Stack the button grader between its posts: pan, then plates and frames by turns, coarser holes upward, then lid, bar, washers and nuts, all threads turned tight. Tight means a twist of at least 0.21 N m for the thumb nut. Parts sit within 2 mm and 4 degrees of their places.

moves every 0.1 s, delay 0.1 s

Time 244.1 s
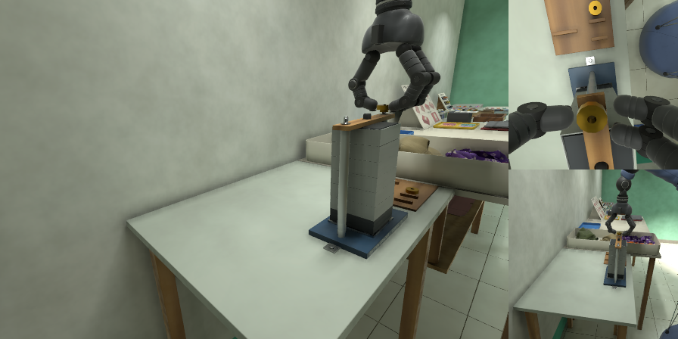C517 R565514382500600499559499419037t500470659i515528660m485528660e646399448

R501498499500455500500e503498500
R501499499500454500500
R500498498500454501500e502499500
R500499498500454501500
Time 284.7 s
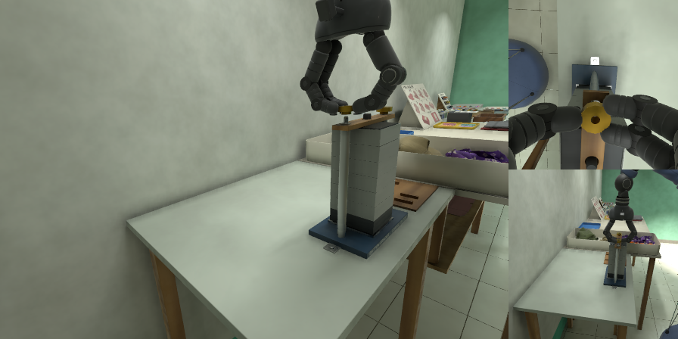C517 R536512356500600499434501575017t500479658i515518660m485518660e611390427

R500503498
R501503499
R501502499
hold
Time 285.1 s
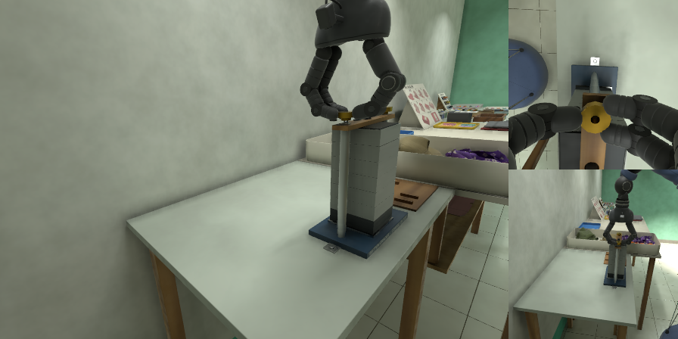C517 R536514356500600500434500575017t500479658i515518660m485518660e611392428

hold
R500500499500520500500e499504501
R500500499500540500500t500506498
R500499499500546500500
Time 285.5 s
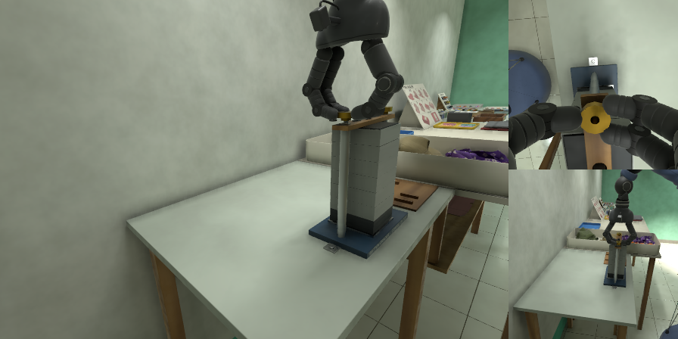C517 R536514356500600500451500587017t500479658i515518660m485518660e610392428

R500499500500546500500e499509504
R500500500500547500500
R501500500500547500500
R501500500500547500500t500506497i500496498e499509504
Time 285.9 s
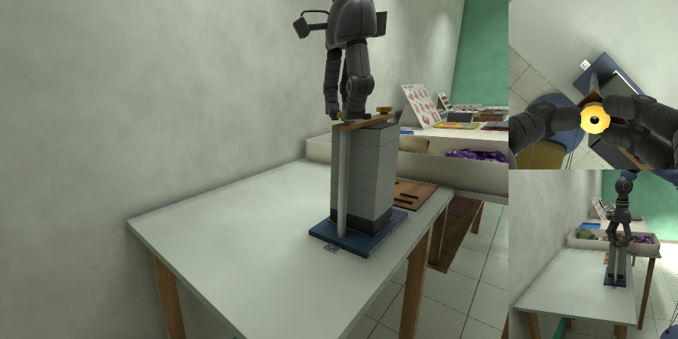C517 R536514356500600500519500598017t500478659i515517660m485517659e610395429

R501500500500546499500m500496498
R501499500500546500500
R501499500500547500500e500509505
R502500500500547500500
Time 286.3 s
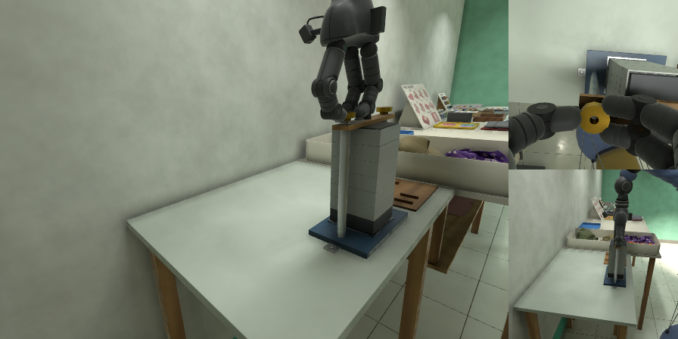C517 R536514356500600500579500562017t500478659i515517659m485517659e609399431

R502500500500546500500
R502499500500546500500e500508503
R502499500500546499500
R503499500500546499500
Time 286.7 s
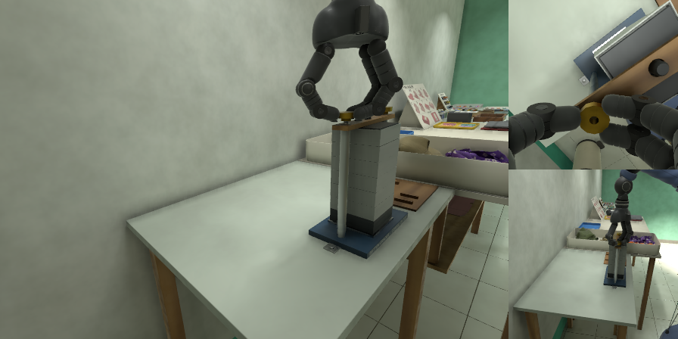C517 R536515356500600500600500496017t500478659i515517659m485517659e609402432

R503500500500547500500e501508504
R503499500500546500500
R503499499500545500500e502499501
R503500499500545500500e502490497
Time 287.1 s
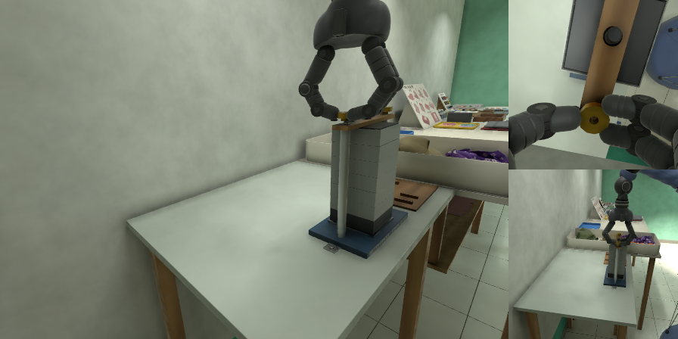C517 R536515356500600500573500432017t500478659i515517659m485517659e609404433

R503499499500546500500
R503499499500547500500e501505503
R503499499500546500500
R503499498500546500500e500508504
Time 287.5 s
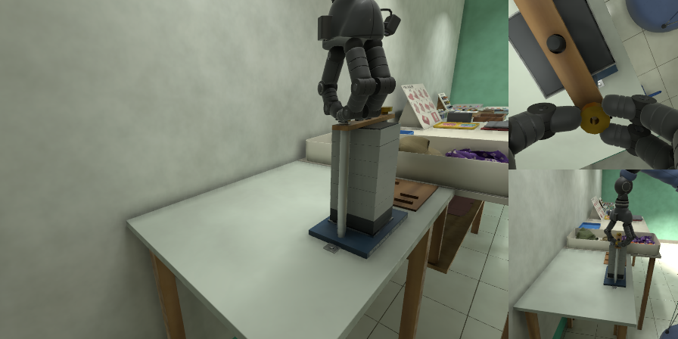C517 R536515356500600500512500401017t500478659i515517659m485518659e609402432

R503499498499546500500
R503499498500545500500e501506503
R502500498500545500500e501491496
R502499497500545500500e502490496
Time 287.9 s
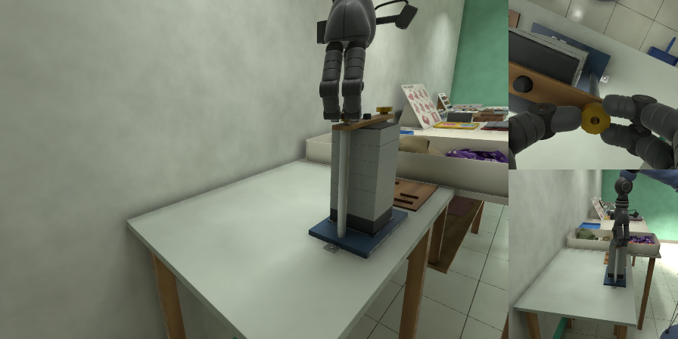C517 R536515356500600500445500416017t500478658i515517659m485518659e609405433

R502499497500544500500
R502499498500545500500e500508504
R501499498500546500500
R501499497500547500500e499509504
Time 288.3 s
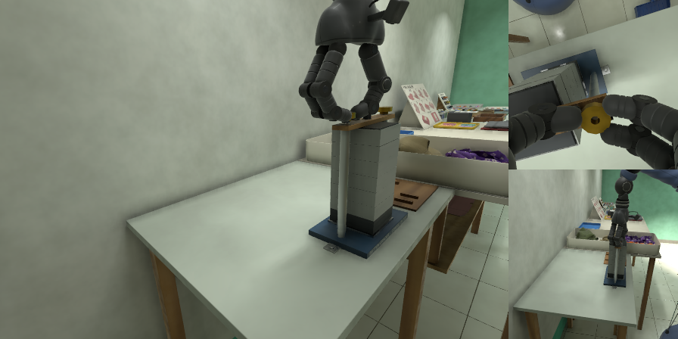C517 R536515356500600500404500471017t500479658i515518659m485518659e609403433

R501499498500546500500
R501499498500535500500e500506503
R501499498500516500500
R501499498500504500500
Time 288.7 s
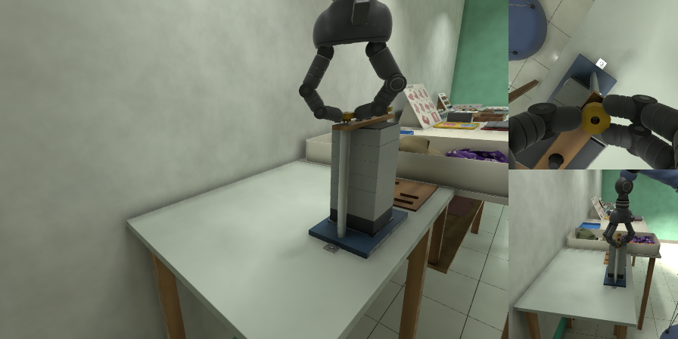C517 R536515356500600500404500528017t500479658i515518659m485518659e608405433

hold
hold
R501499499500497500500t500503499i500498500m500497499e502498500
R501498499500493500500t500501500i500499500m500499500e503492498
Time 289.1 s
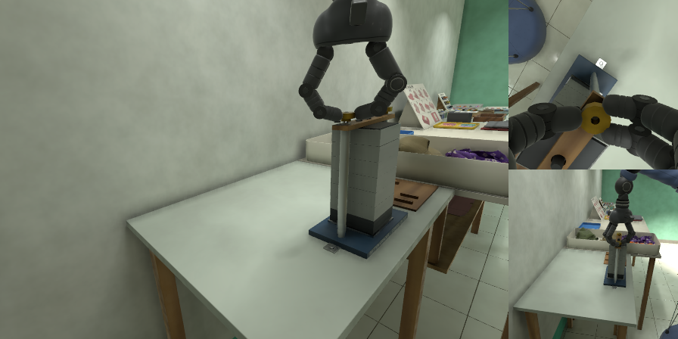C517 R536515356500600500404500529017t500479658i515518659m485518659e608405433

R501498499500487500500t500498500i500501500m500502500
R500497499500480500500t500497500i500503500m500503500
R500498499500469500500t500496499i500504499m500504499e502496499
R501498499500459501500t500493500i500509500m500508500
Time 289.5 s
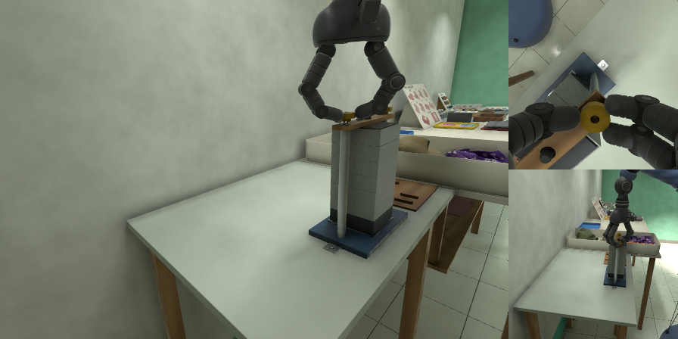C517 R536514356500600500400500504023t500476659i515520660m485521660e609403432

R501498499500455501500t500492500m500508500e502494498
R500498499501455500500t500496500
R500498498501454500500i500502500m500502500
R500499498500454500500t500501500e502495498
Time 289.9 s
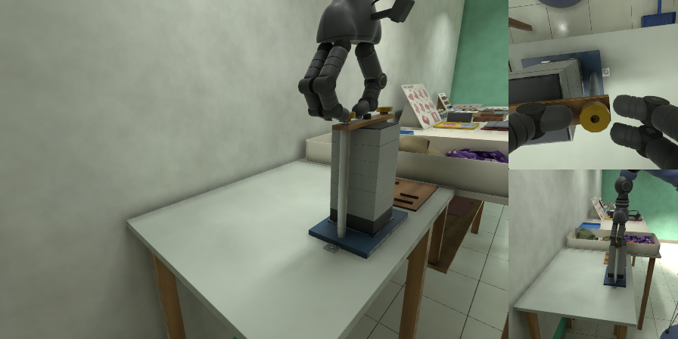C517 R536514356500600500420500440037t500469659i515528660m485529660e609399431

R501499499500454500500
R501498499500453500500
R501498498500452500500e502494498
R500498498500453501500
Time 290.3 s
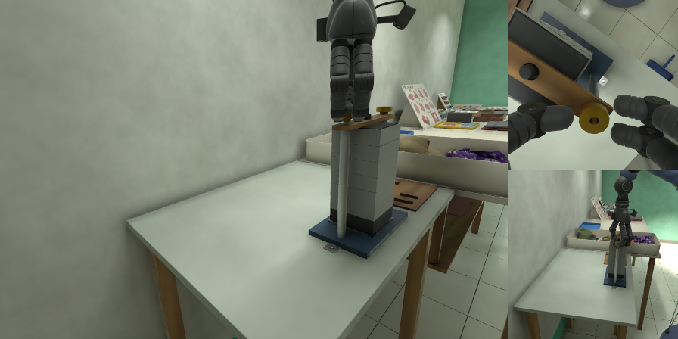C517 R536514356500600500480500402037t500470659i515528660m485529660e610397430

R501498498500452501500e501495497
R501499499500452500500
R500499499501452500500e500493496
R500499499501453500500
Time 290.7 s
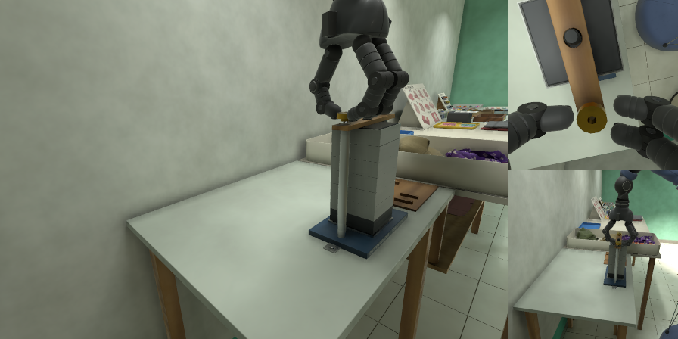C517 R536514356500600500551500414037t500470659i515528660m485529660e611393428

R501498498500453500500e502493497
R501498498500452500500
R501498499500451501500e502493497
R500499499500452501500
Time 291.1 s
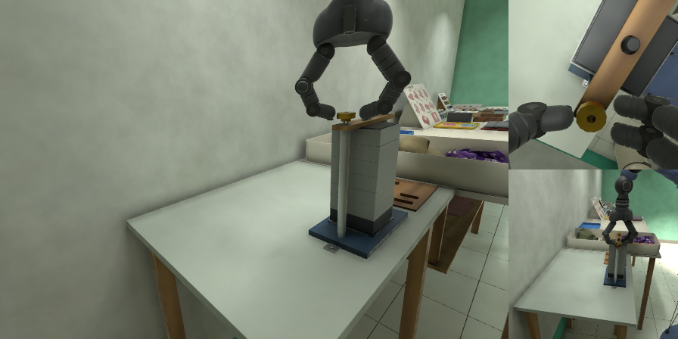C517 R536514356500600500598500480037t500470659i515528660m485529660e611388425

R500499499500453500500e501494497
R501499499500453500500
R500498498500452501500e502493496
R501499498500452500500
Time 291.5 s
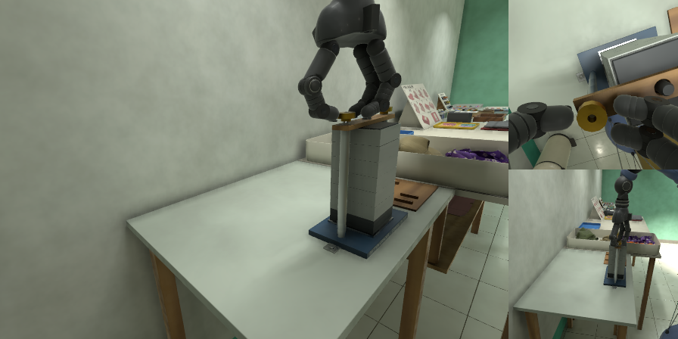C517 R536514356500600500591500542037t500470659i515528660m485529660e612386424

R501498498500452500500e501493495
R500498499500453501500
R501499499500453501500e501493495
R501499499500452500500
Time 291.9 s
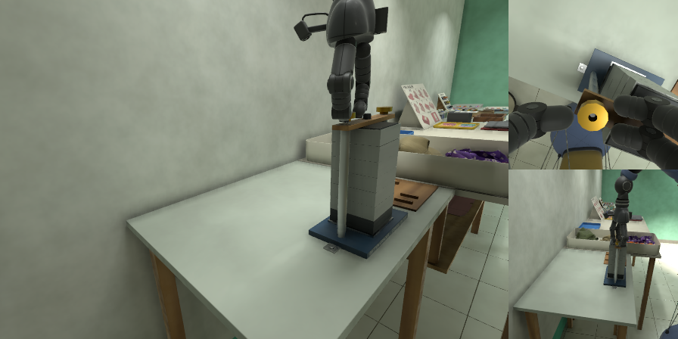C517 R536514356500600500538500592037t500470659i515528660m485529660e612382421

R501499499501452500500
R500499498500452501500e500493494
R500500498500452500500
R501500499500452500500
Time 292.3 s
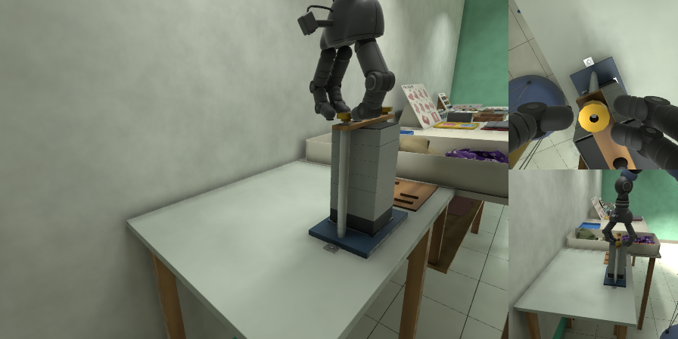C517 R536514356500600500466500594037t500470659i515528660m485529660e612377418

R501500499500455500500e501493494
R501499499500471500500
R501498498500490500500
hold
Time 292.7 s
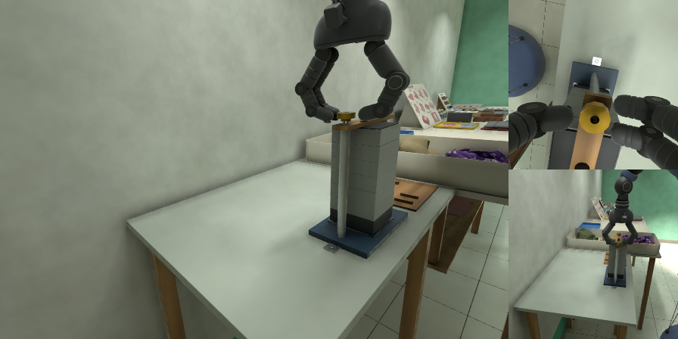C517 R536515356500600500423500563037t500470659i515528660m485529660e613374415

hold
R500499498500503500500t500504500i500497500m500497500e499507506
R500499498500506500500t500512500i500488500m500489500e499512510
R501499499500507500500t500501500i500499500m500499500e499514511
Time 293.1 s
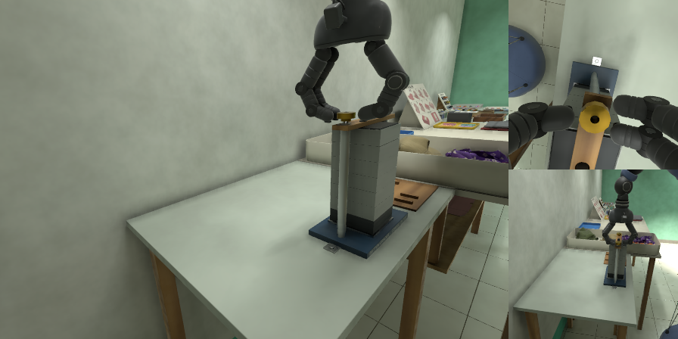C517 R536515356500600500425501566029t500474659i515525660m485525660e612376417

R501499499500507500500t500502499i500498499m500499500e499513510
R500499499500507500500t500502497i500499498m500499498
R500499498501508500500t500506497i500495498m500496498
R501498498501514500500t500505498m500496499
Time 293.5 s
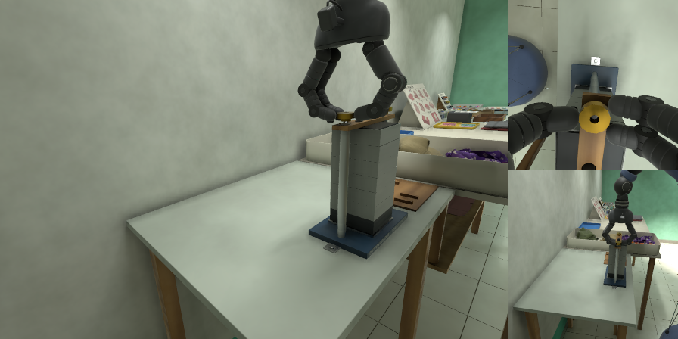C517 R536515356500600499432501573024t500476657i515522659m485523659e612379419

R500498498500523500500t500505499m500497500
R500499499500534500500i500497499m500497500
R500499500500542500500t500504499
R501499500500546500500i500496500m500497500e500510508
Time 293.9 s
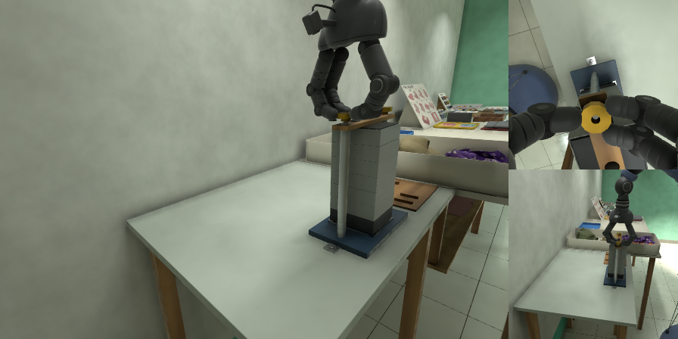C517 R536515356500600500477500597019t500478657i515520658m485519658e612383422

R501499500500547500500t500505499
R501499500500547500500t500505498
R501499500500547500500i500497499e500510506
R502500500500547500500
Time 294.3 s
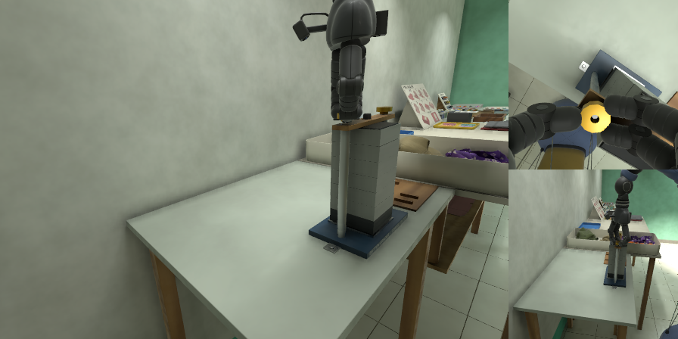C517 R536515356500600500538500592018t500478658i515519659m485518659e611386424

R502500500500547500500
R502499500500547499500e499510506
R502500500500547499500
R502500499500547500500e499510506
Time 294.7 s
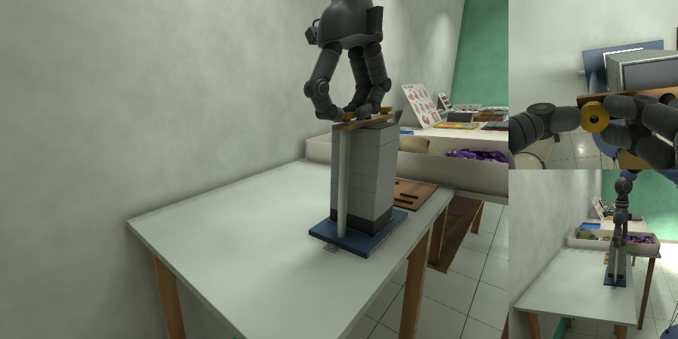C517 R536515356500600500593500535018t500478658i515519659m485518659e610390426

R503499499500547500500
R503499499500547500500
R503500499500545500500e500503502
R503500499500544500500e501498499
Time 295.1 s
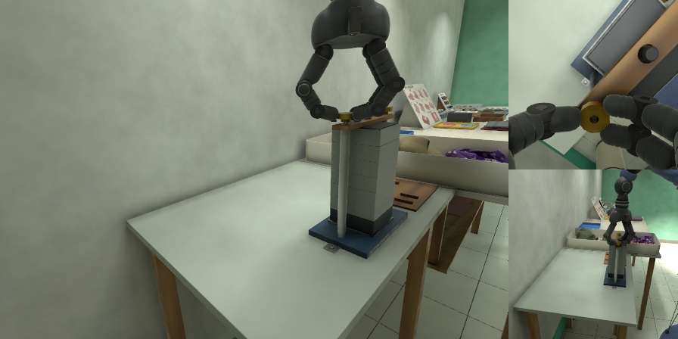C517 R536515356500600500596500474018t500478658i515518659m485518659e610393428

R503499498500544500500t500506498
R503499498500545500500e499510505
R503500498500546499500
R503500498500546499500e499509505
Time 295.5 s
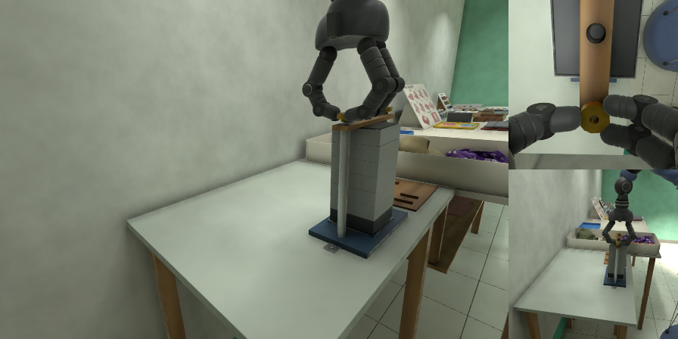C517 R536515356500600500557500418018t500478658i515518659m485518659e610393428

R503500498500546500500
R503500497500547500500e500510506
R503500497500547500500
R502499497500547500500e499509504
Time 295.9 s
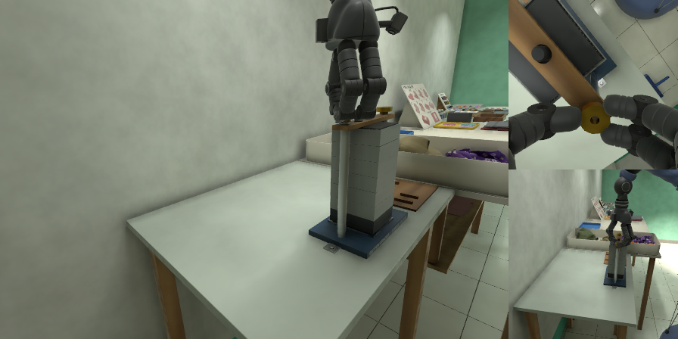C517 R536515357500600500489500401018t500478658i515519659m485518659e610397430

R502500497500547500500
R502500497500547500500e499509504
R501499497500547500500
R501500497500546500500
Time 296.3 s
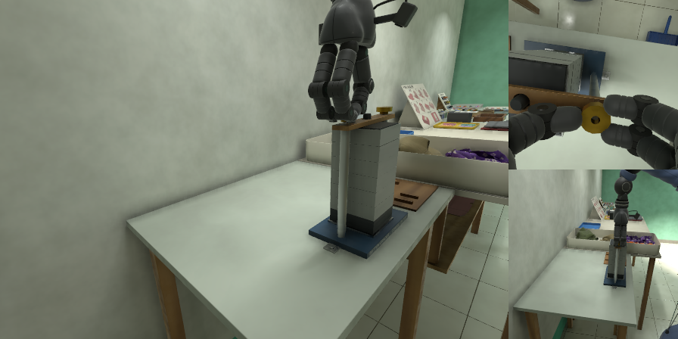C517 R536515357500600500426500433018t500479658i515519659m485519659e609400431

R501500497500546500500e499509503
R501499498500547500500
R500499498500547499500e499507503
R500500498500543499500
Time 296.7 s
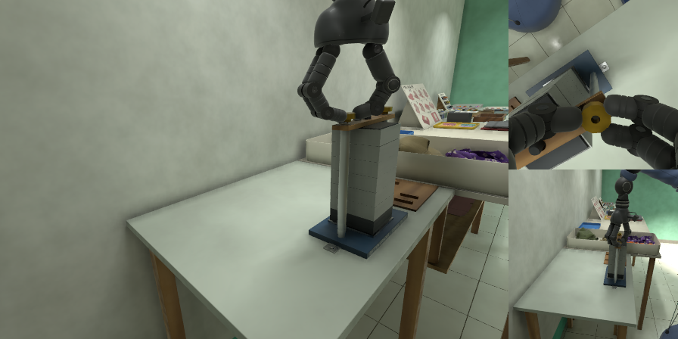C517 R537515356500600500400500499018t500479658i515519659m485519659e609403433

R500500498500527500500
hold
hold
hold
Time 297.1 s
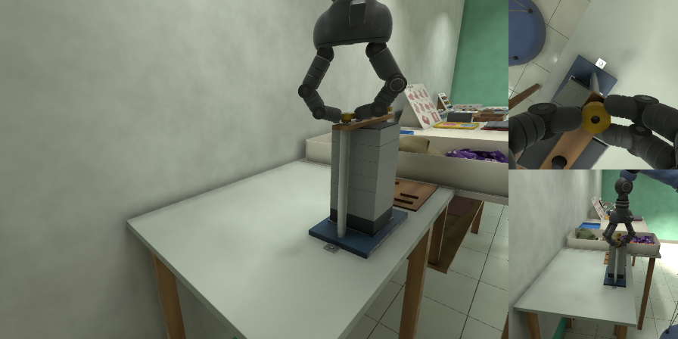C517 R537515356500600500405500531018t500479658i515519659m485519659e609405433

R500499499500497500500t500503499i500498500m500499500e501495498
R500498499500493500500t500501500i500499500m500499500e502488495
R500497499500487500500t500498500i500502500m500502500e503484494
R501498499500480500500t500497500i500503500m500503500
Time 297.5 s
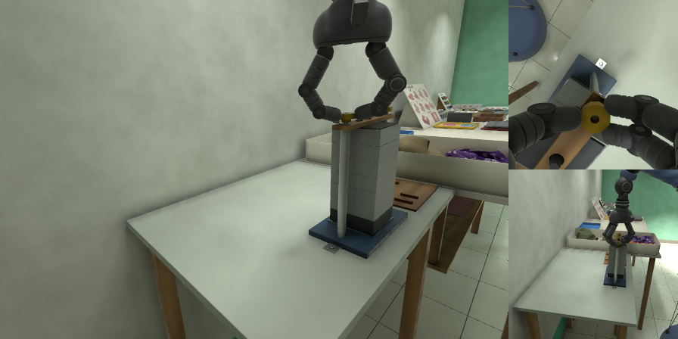C517 R536515356500600500403500525019t500478658i515519660m485519659e609402432

R501498498500468500500t500496500i500504500m500505500e502493497
R501498499500458500500t500493500i500507500m500508500
R500498498500454500500t500495500i500506500m500508500e501494497
R501498498500454500500i500505500m500505501
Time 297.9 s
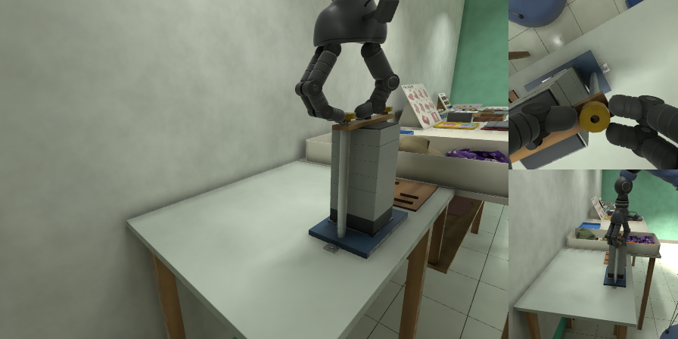C517 R536514356500600500404500472031t500472658i515525660m485525659e610397430

R501498498501454501500e501494498
R501499499500453501500
R501499499500454500500e501494497
R500499499500454500500
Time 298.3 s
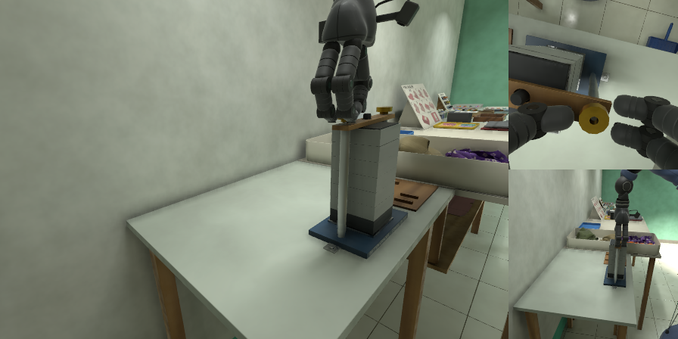C517 R537515356500600500446500416036t500470658i515528660m485529660e610394429

R500498498500454500500e501493496
R501499498501455500500e500500500
R501498499501455501500
R500499499500455500500
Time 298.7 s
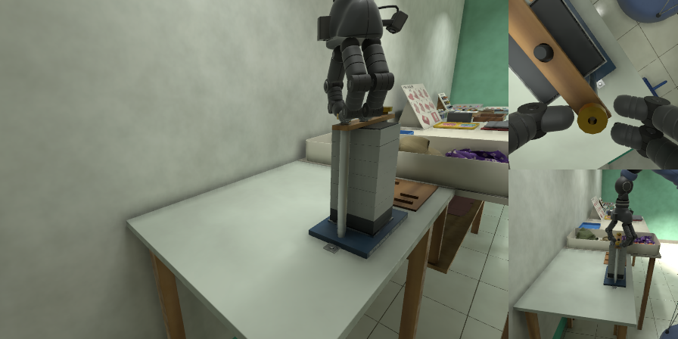C517 R537514356500600500513500401036t500470658i515528660m485529660e611391427

R500499498500455500500e500495498
R500498498500454500500
R501498499500453500500e502493497
R501499499500454501500
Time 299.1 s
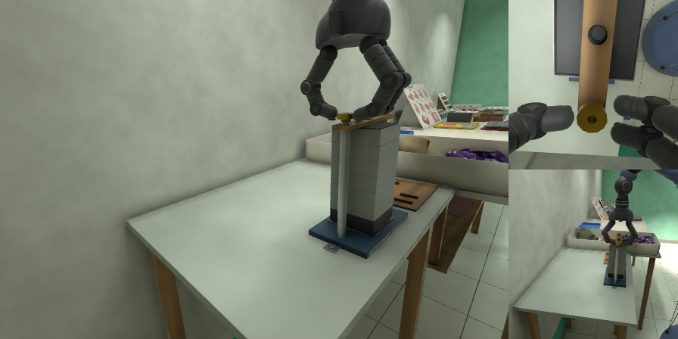C517 R536514356501600500574499433036t500470658i515528660m485529660e611389426

R501499498500454501500
R501499499501454500500e501492496
R500498499501455500500
R500498498500454500500e502493496
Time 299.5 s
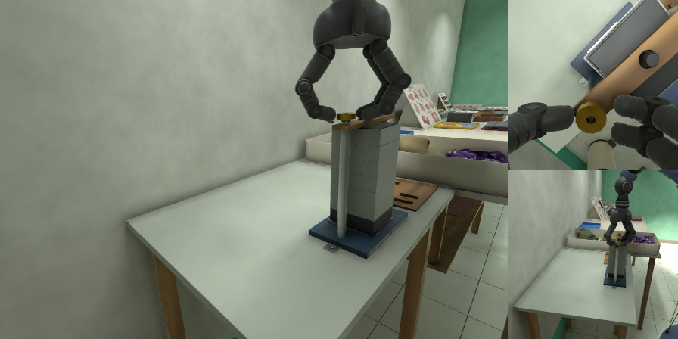C517 R536514356500600500600500498036t500470658i515528660m485529660e611386424

R501499498500454500500
R501498498500454501500e502493496
R501498499500453500500
R501499499500454500500e501493496
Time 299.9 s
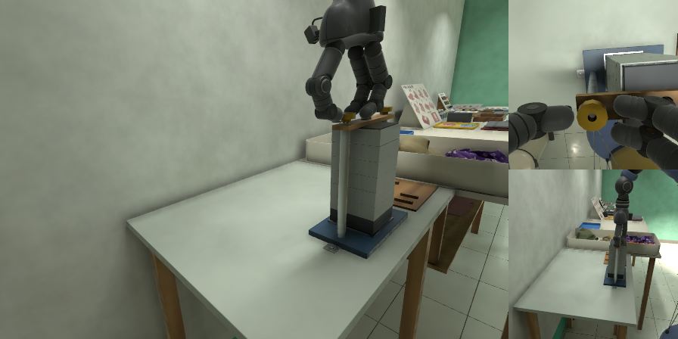C517 R536514356500600500577500564036t500470658i515529660m485529660e612382421

R500499499500454500500
R500498499500454500500e501493495
R500499498500455501500
R501500498500454501500e500493495
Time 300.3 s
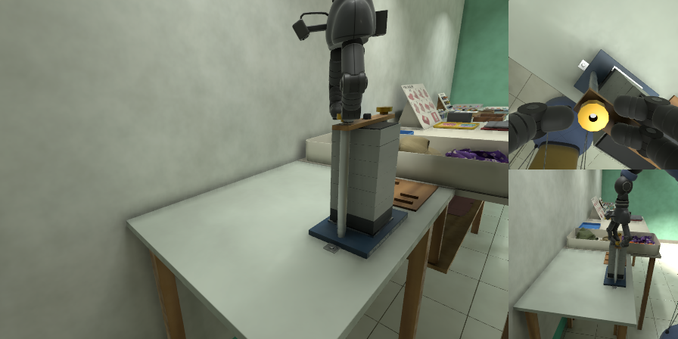C517 R536515356500600500507500600036t500470658i515529660m485529660e612377418

R501499498500454500500
R501499499500454500500
R501500499500453500500e500493493
R501500499500453500500
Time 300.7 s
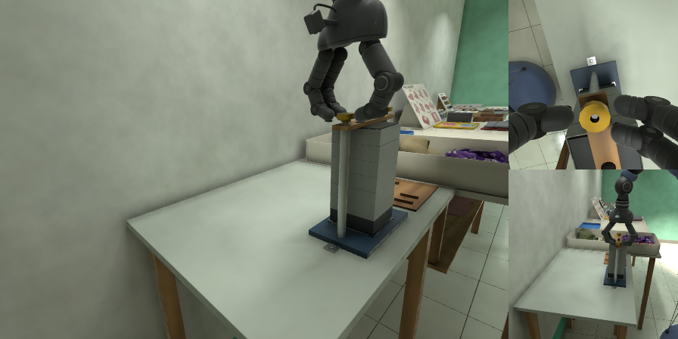C517 R536515356500600500447500585036t500470658i515529660m485529660e612374416

R501499498500468500500
hold
hold
R500499499500500500500
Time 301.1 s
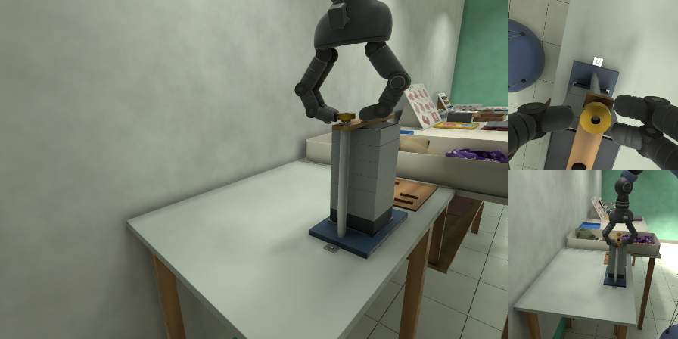C517 R537515356500600500420500560036t500470658i515529660m485529660e612371413

R500499499
hold
Rt500505500i500498500m500497500
R501499498500503500500t500508500i500489500m500489500
R501499499500505500500t500506500i500488500m500489500e500509508
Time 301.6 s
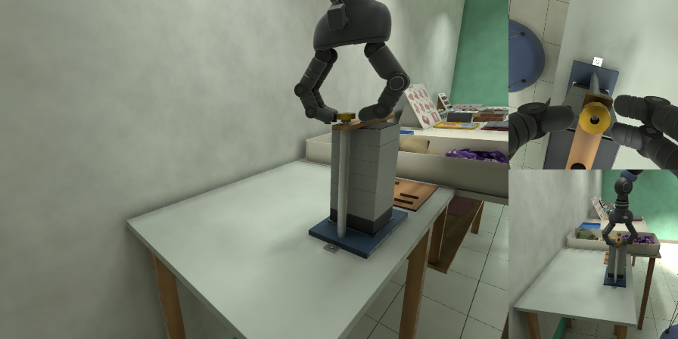C517 R536515356500600500420501560035t500471658i515528660m485528660e612372413

R501499499501506500500i500495500m500495500e499513511
R501498499500507501500t500497500e499514511
R501499498500507500500t500500499i500499499m500499499
R501499498500507500500t500503498i500497498m500497498
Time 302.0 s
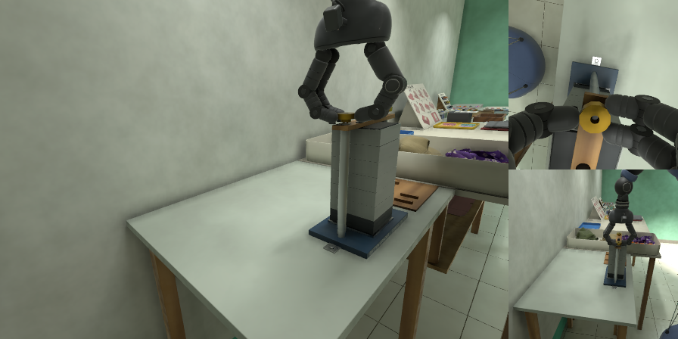C517 R537515356500600500425500567023t500475659i515521661m485520661e612375417

R500499498500513500500t500505498i500495498m500496498
R501498498500521500500m500496498e501500500
R501498499501532500500t500505498i500494498m500494498
R501498499501542500500
